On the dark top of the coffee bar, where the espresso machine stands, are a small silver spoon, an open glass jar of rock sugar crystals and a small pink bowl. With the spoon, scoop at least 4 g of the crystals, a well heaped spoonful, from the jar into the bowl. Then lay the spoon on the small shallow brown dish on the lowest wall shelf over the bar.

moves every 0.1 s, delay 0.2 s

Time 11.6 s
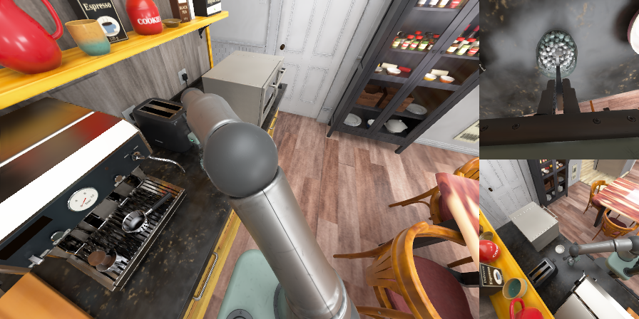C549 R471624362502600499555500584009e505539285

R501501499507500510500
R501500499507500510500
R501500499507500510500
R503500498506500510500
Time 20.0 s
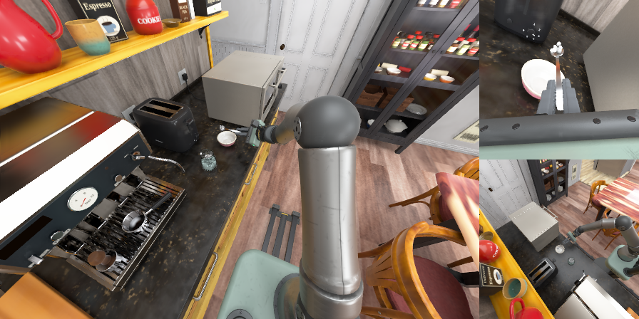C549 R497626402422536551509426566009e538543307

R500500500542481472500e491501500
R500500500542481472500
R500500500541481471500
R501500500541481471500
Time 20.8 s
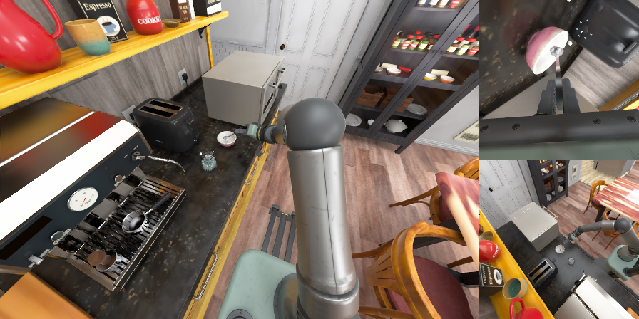C549 R497627402422536551438443446009e532544307

R501500500532485478500
R500500500519491487500
hold
R500500500501500499500
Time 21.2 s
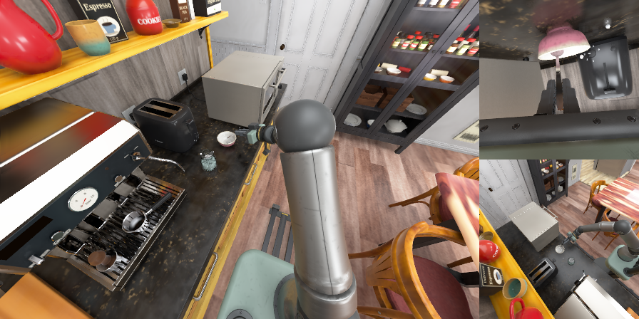C549 R497627402422536551443494418009e529545307

hold
hold
R500500500485507510500
R500500500470514521500e504500500
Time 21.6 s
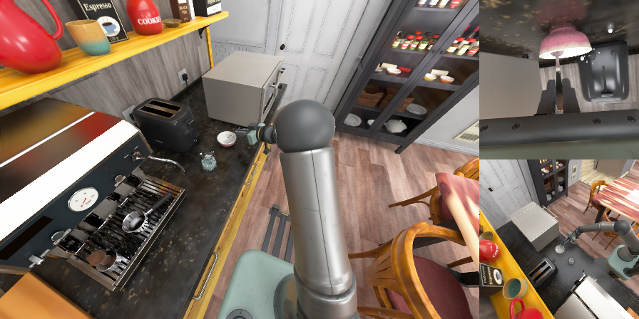C549 R497627402422536551442491419009e529545307

R501500500463517526500
R499500500460518528500
R500499500459519528500
R500500500458519528500
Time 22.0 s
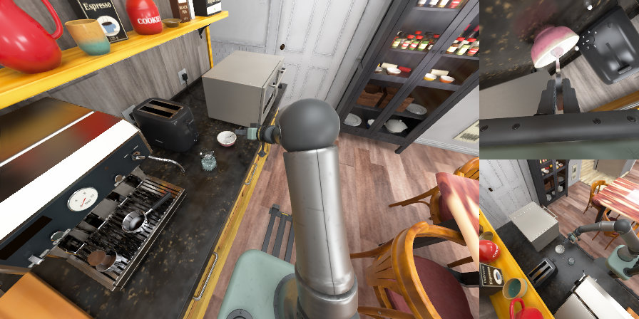C549 R497627403422536551441430460009e532544307

R500500500458519528500e505499500
R500500500459519528500
R500500500461519527500
R500499499464517524500
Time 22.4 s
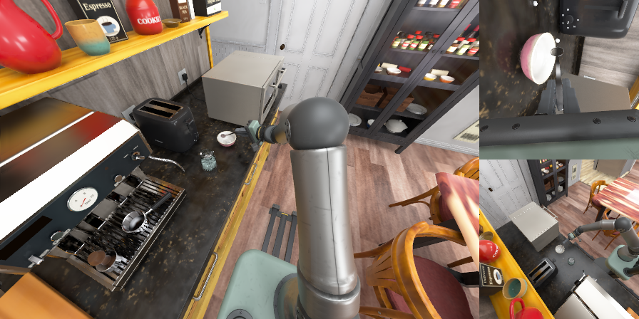C549 R497627402422536551470407520009e535543307

R496491492472512513500
R493483485480508502500
R491479481483506497500
R491481481483506497500
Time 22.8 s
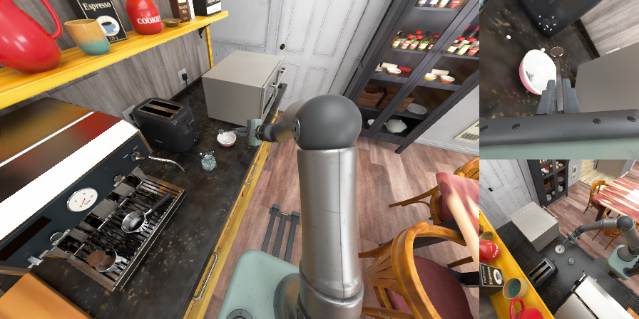C549 R495622398425545549497424565009e537539302

R490483481484507497500
R490485481484508496500
R490487481484508496500
R489490481485508496500
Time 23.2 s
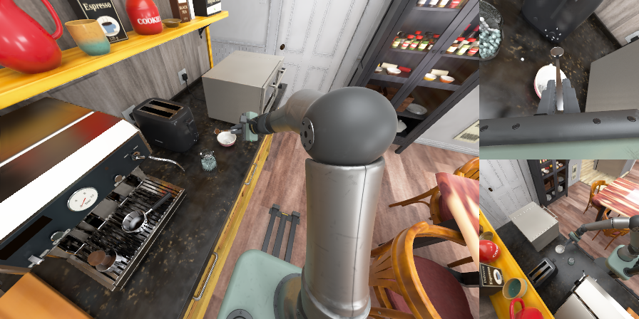C549 R491615390433559545500440580009e534531289

R489492482485509496500
R489492482485509496500
R489493481486510496500
R488493481486510495500
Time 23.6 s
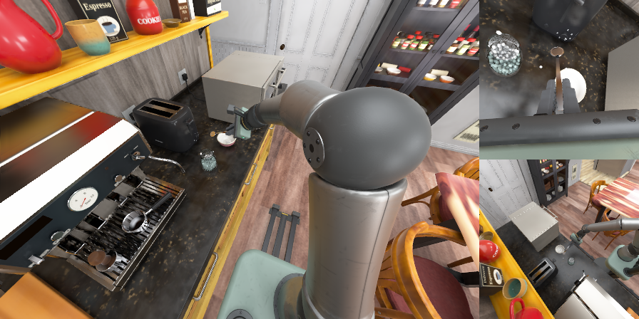C549 R487611382442573538508459591009e531527280

R488493482486510495500
R488493482487511495500
R487493481488512494500e486499488
R486493482488512494500
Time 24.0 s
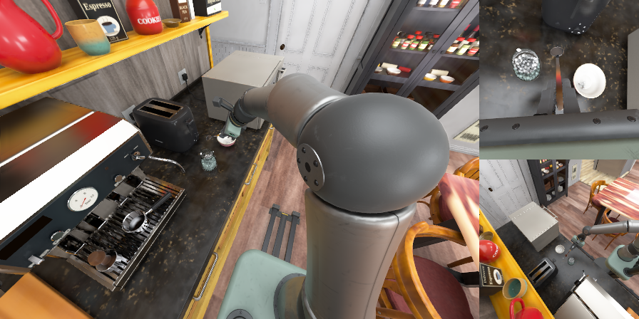C549 R481608374454584530520477595009e528525274

R486494482488512494500
R487494483488512494500
R485495483489512493500
R484496483490513492500
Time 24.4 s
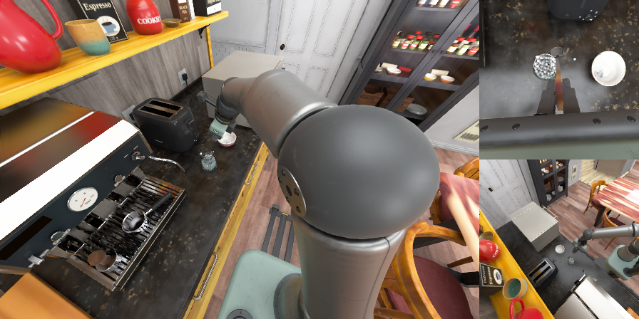C549 R475605366468592521536491593009e522526270

R485496483490513492500
R486497484491512493500
R491499490495508496500
R497500497
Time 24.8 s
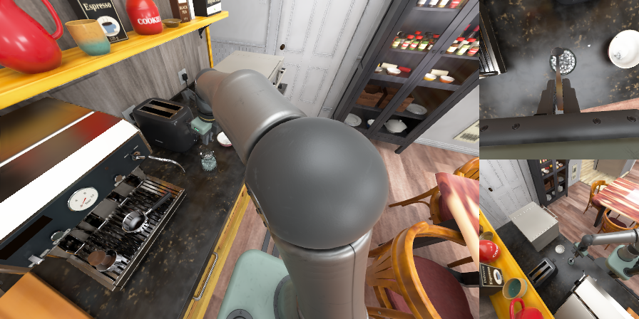C549 R468603357483598512554499584009e515528269

hold
hold
R496506504495500495500
R494511507492500489500
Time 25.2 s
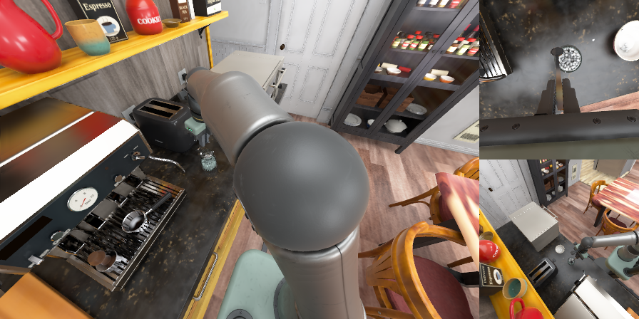C549 R468603357484598512555499583009e514528269

R500510508493500490500
R512503505495500493500
R517505504496500494500
R513511504495499493500
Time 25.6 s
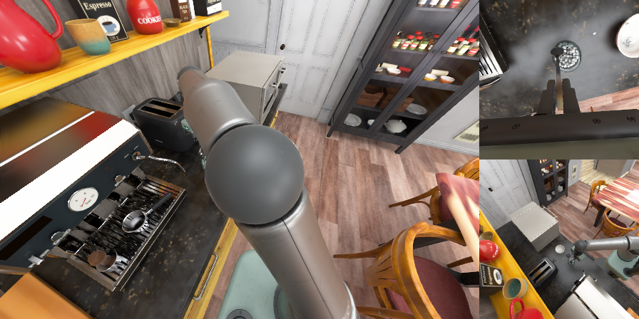C549 R469606360498600502555500583009e505535277

R507514504493500490500
R502516503492500488500
R497517503493500489500
R497515502495500492500
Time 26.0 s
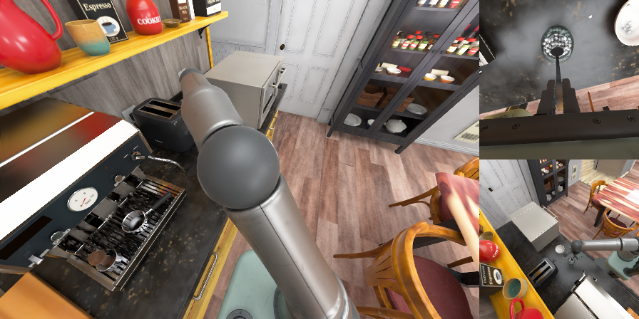C549 R473612362512599492555500584009e500542283

R498514501497500495500
R498514501498500497500
R499512501
R499511501500500501500
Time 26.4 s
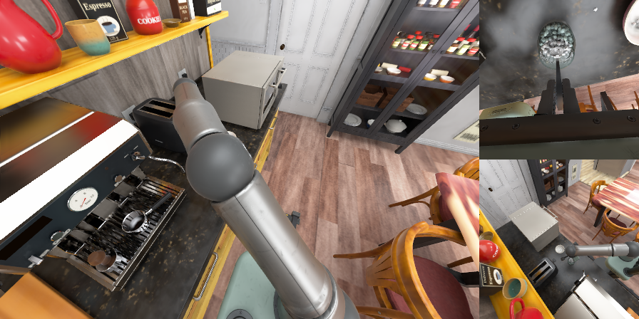C549 R472618362521597486555500584009e495548288

R498509500501500502500
R498507501503500503500
R498506501505500507500
R500504500506500510500
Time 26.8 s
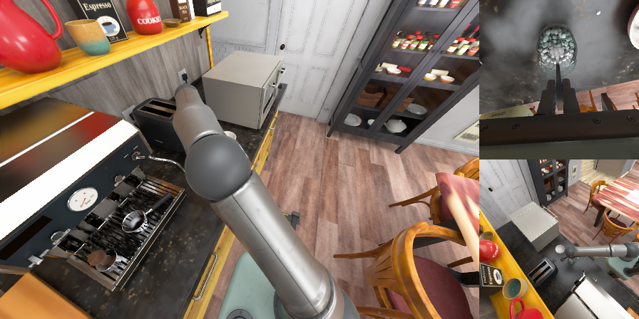C549 R471623363518598489555500584009e495548288

R501503500507500511500
R501503500508500511500
R501502500508500511500
R501501499507500510500
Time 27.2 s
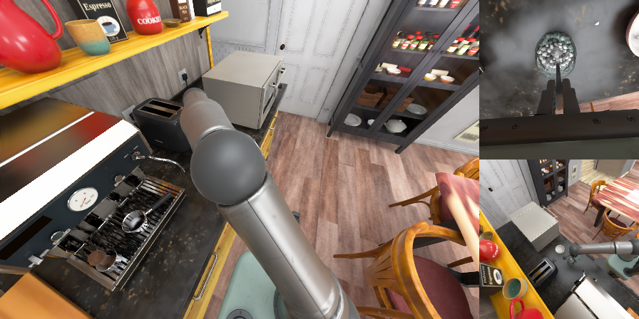C549 R471624363503600498555500584009e500541283

R501501499506500510500
R501500499507500510500
R503500499507500510500
R504499498507500510500
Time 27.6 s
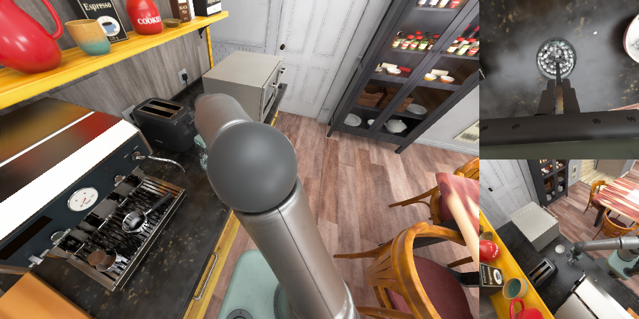C549 R471625362487599509555500584009e508534278

R504498497506500510500
R504498496506500509500
R505498497506500509500
R505499496506500510500
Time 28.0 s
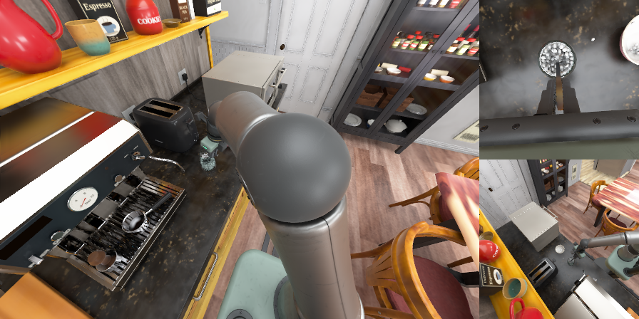C549 R473624361470594519555500584009e516529274

R506499496507500511500
R506499496507500510500
R506500496506500510500
R505501496506500510500
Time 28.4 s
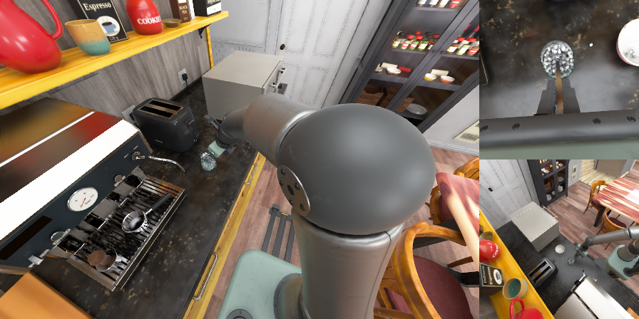C549 R476623360458586528555500584009e525525271

R504502497507500510500
R503503498507500510500
R503503498506500509500
R504501498505500507500
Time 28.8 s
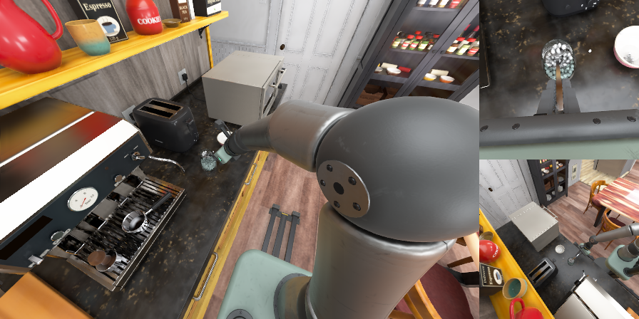C549 R478624358443573537555500583009e532523270

R505499497504500505500
R506499497503500504500
R505499496504499507500
R503498497506499510500
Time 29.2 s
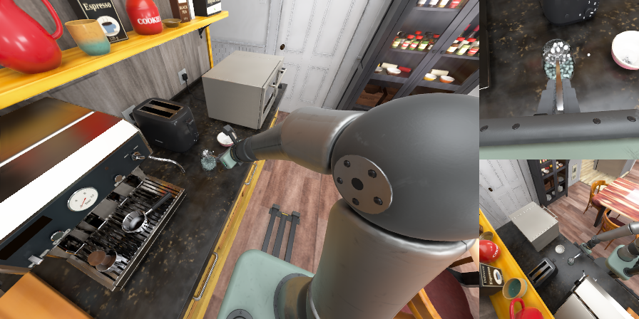C549 R480624357438567541555500583009e535523270

R502498499509500513500
R501499500510500514500
R501499501506500509500
R500500500502500503500
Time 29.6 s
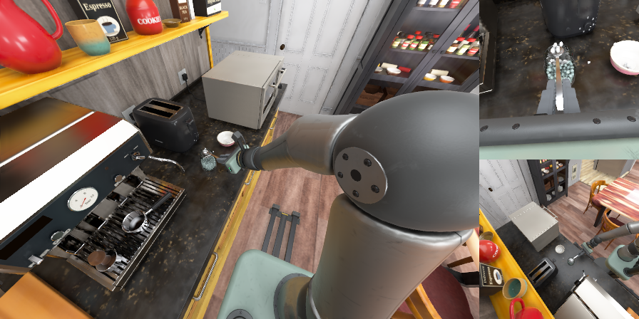C549 R481624356427550547555500584009e535524273

hold
R500500500
hold
hold
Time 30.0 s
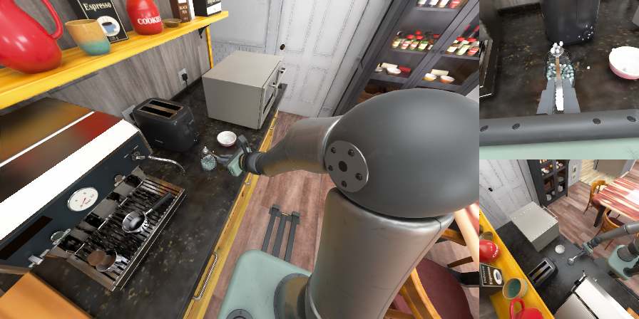C549 R481624356426547548555500584009e535524274

R501499503
R502499506
R504499510e495502504
R505499513e495503506
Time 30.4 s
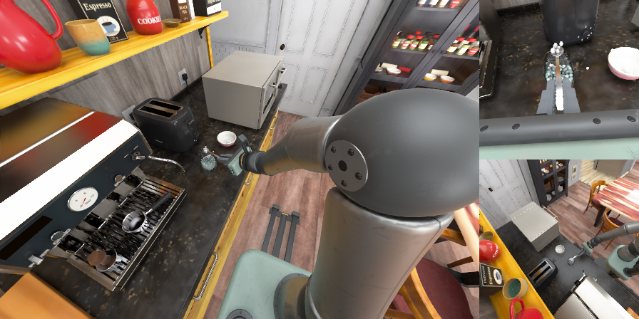C549 R481623358426547548554500584009e535524275

R505499516
R508498520
R509498524
R509498526501501500500
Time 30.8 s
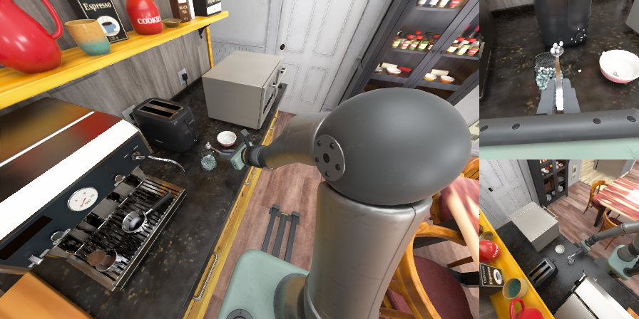C549 R484623366426547548554500584009e533526278

R510499527501501501500
R511500528
R511501529501500502500
R510502529502500502500
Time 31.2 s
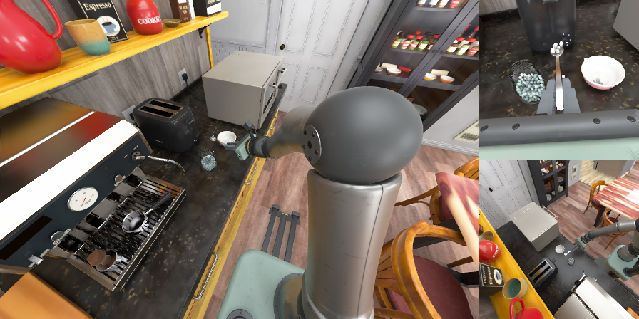C549 R489622379426546549555500584009e533530286

R510503529502500502500
R511504528502500503500
R510505527503500504500
R509506526503501504500
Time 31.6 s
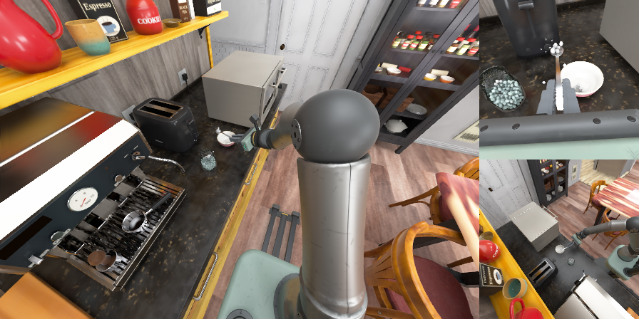C549 R493624391424541550555500584009e533536296

R508506522503501504500e499515520
R507505518503500504500
R504504514502500503500
R503503510503499501500
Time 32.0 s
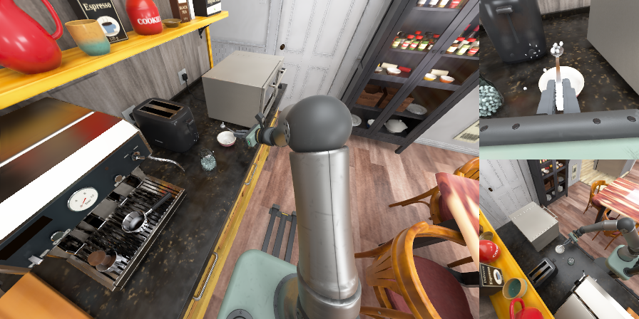C549 R496627401421534551555500584009e533543306

R501501505513495493500
R500500501524490484500
R500500499533487478500
R500500500538484474500e490502500
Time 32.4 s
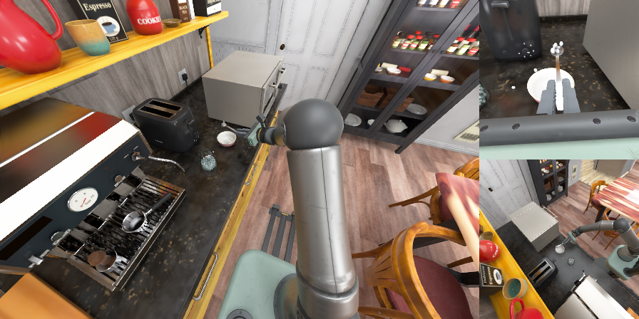C549 R497627403421533552547477586009e533545308

R500500500540483472500
R499500500542482472500
R501500500542482472500e490503500
R500500500542483471500
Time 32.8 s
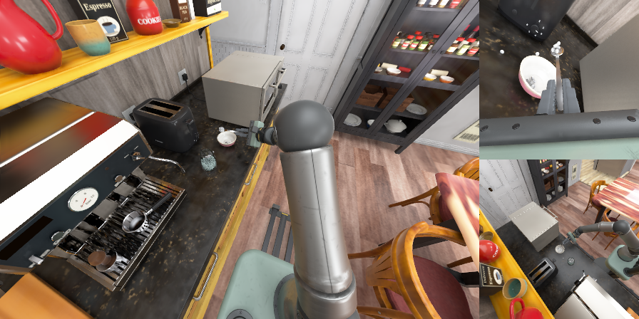C549 R497627403421533552499415552009e529546308

R499499500542483471500
R501500500542482471500
R500500500542482472500e488505501
R500500500542482472500
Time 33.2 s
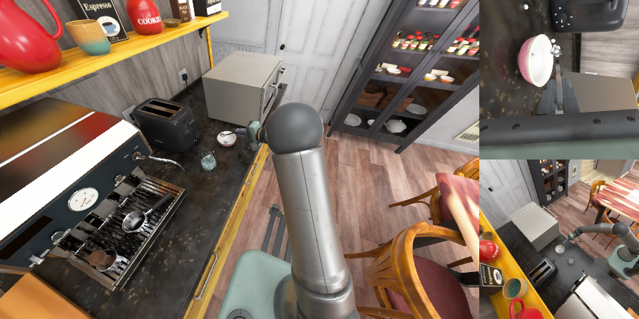C549 R497627403421533552454413485009e525547308

R499500500542482471500
R500500501541483472500e488504499
R500500500539484474500
R500500500533486478500
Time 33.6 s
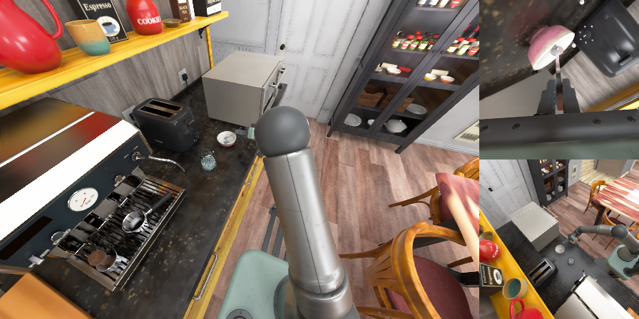C549 R497627403421533552439466428009e520549308

R501500500519492487500
hold
R499500500501500499500
hold
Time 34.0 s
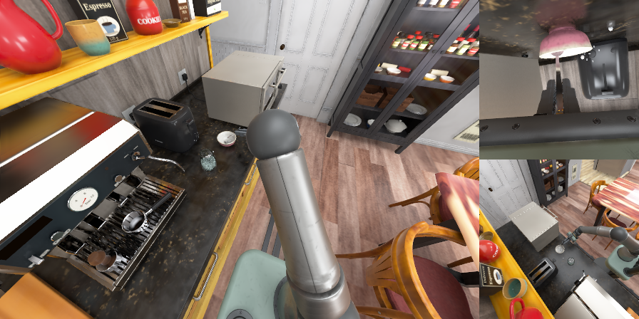C549 R497627403421533552444494417009e518550308

hold
R489484496
R476469492
R467473490e489483475
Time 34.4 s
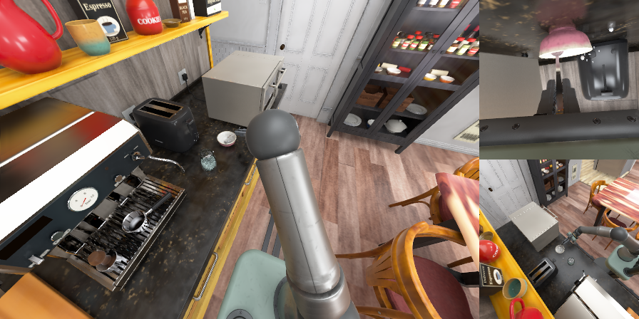C549 R495624402421533552444495418009e517548305

R465487491500500500500
R473502492
R486511493
R500511497
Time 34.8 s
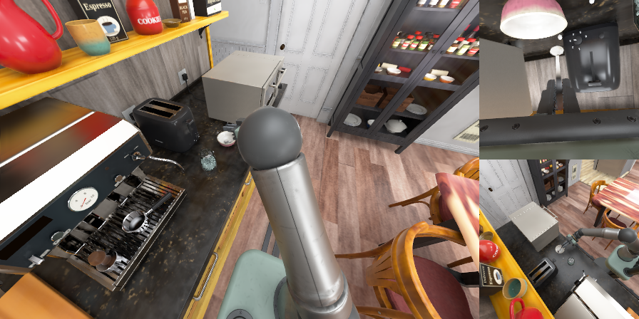C549 R481618398421533552444495418009e513543297

R511506500
R519502501
R521500502
R520497503
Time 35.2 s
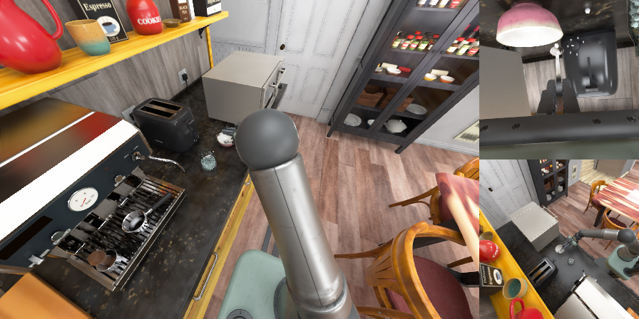C549 R486621397421533552444495418009e514544299

R519496503
R512497502
hold
hold
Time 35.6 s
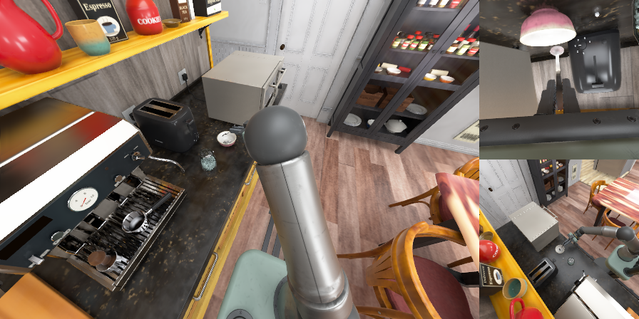C549 R492620398421533552444495418009e517544301

hold
R500495500e497496500
R500487500e497488500
R499480500e500481500
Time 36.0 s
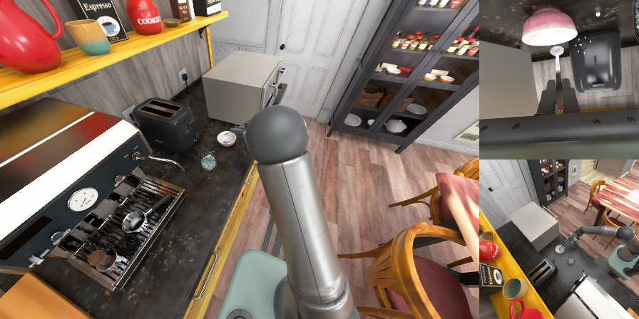C549 R492619398421533552444495418009e517545301

R500476500e501478498
R500476500e501478498
R500478500e501479499
R500482500e500481501
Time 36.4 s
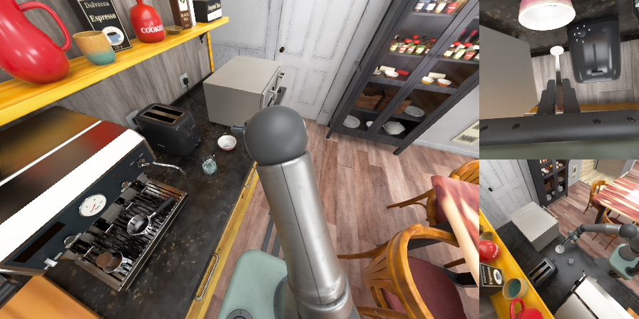C549 R492618398421533552444495418009e517543300

R500488500e498485503
hold
hold
hold
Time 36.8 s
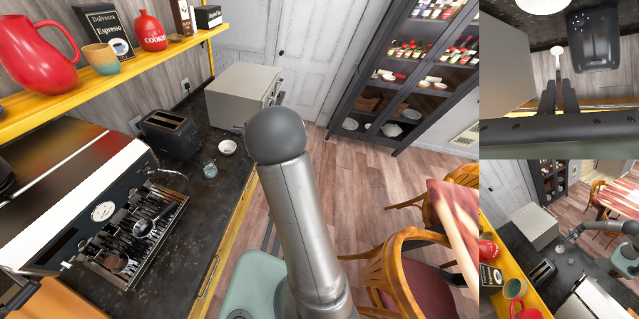C549 R492620398421533552444495418009e516544301

hold
hold
R500500500485506510500
R500500500470513521500
R501499500462516526500
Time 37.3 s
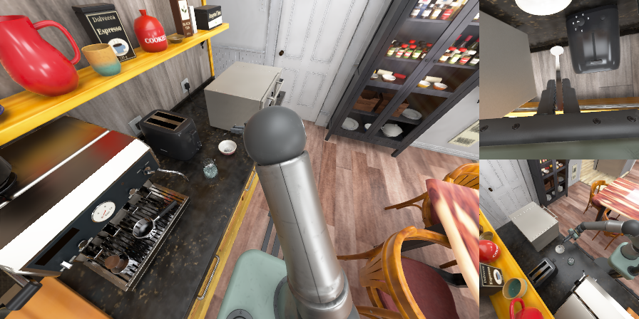C549 R492620398421533552441484421009e517544301

R500499499459517528500e509496500
R500500500458517528500
R499500500458517528500
R500499500458518529500
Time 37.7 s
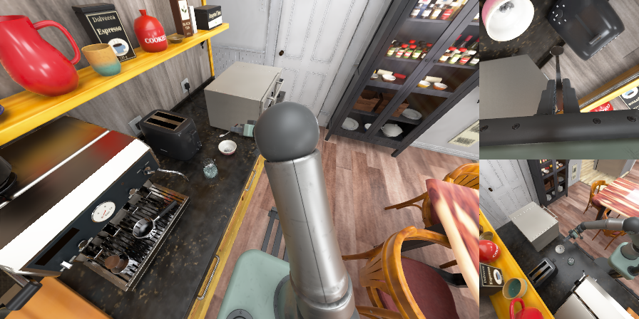C549 R492620398421533552443429459009e522542301

R500499500459518529500e507497500
R500500500460517527500
R500500499464516524500
R502492496474514517500
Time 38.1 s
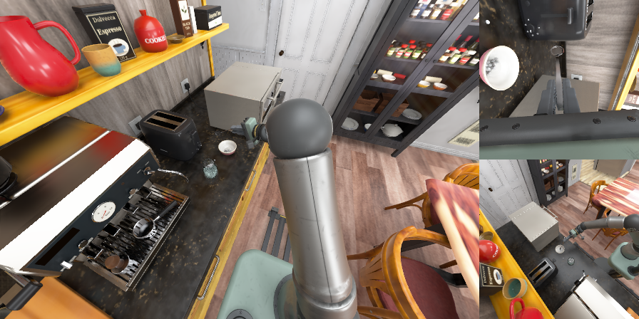C549 R492620398421533552484407534009e526541301

R503484492484513510500
R504481490488512506500
R506482490488512505500
R508482491489512506500
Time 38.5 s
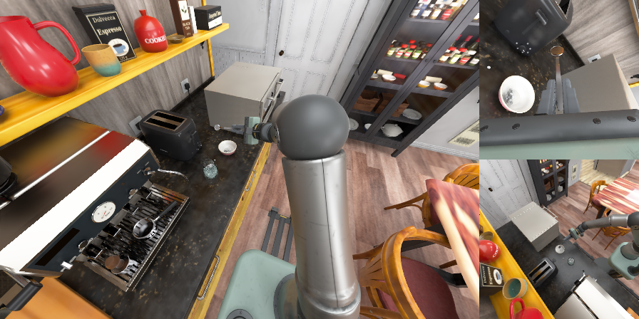C549 R493614396426535557510422561009e529535294

R509481490489513506500
R511481490489513506500
R512481490490512506500
R512481490490512507500
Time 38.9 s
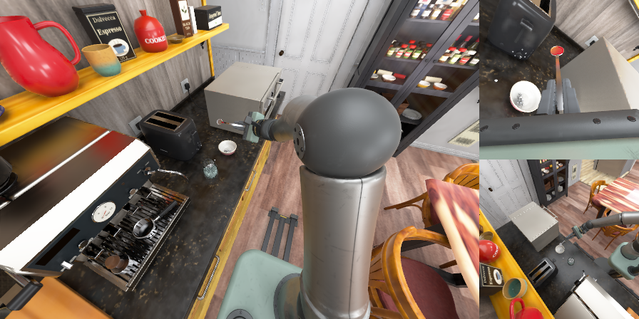C549 R498606391435540565530435570009e533527282

R512480490490513507500
R514480490491513507500
R515481490491513507500
R518481491491513508500
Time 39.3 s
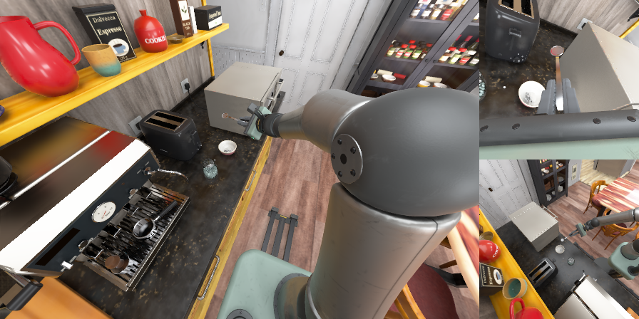C549 R504597387444543570550450571009e538522270

R521480490492513508500
R525480490492513508500
R527480491492513508500
R529480491492513508500
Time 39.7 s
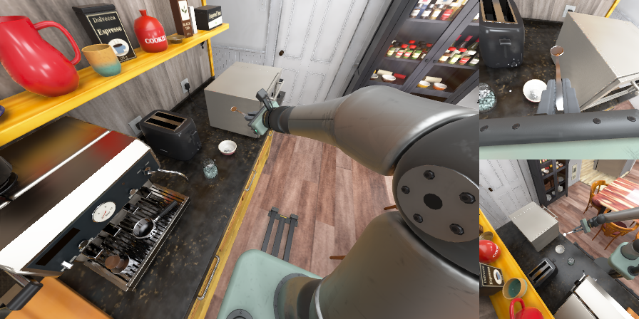C549 R511590383452546574567464565009e545519258

R530480491492513508500
R531481492493513508500
R531483493494512508500
R530484493495511508500
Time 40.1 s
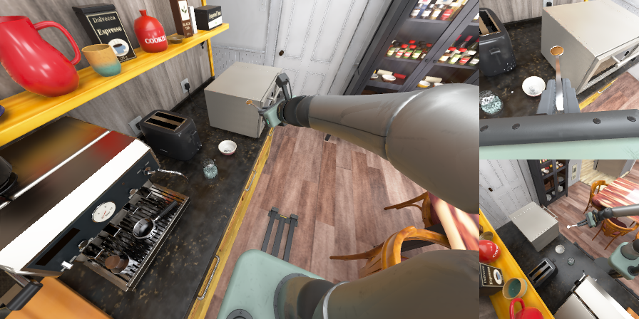C549 R525581379461550577582481554009e550518248

R530484494495511507500
R529485494495511506500
R526486495495509506500
R516492497497506504500
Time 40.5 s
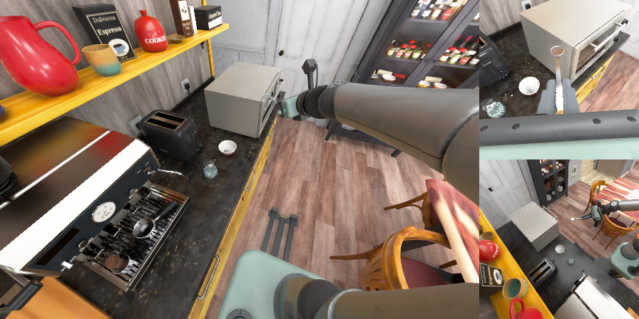C549 R538573376469553579592494540009e552518242

hold
R500500500
hold
hold
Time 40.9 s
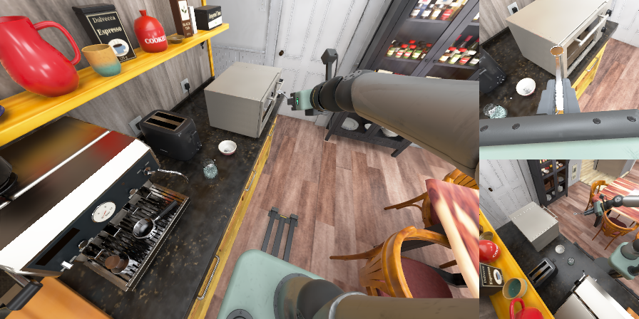C549 R544570375473554579594500533009e553518241

B503500504
B509500511
B517500518
B524499525
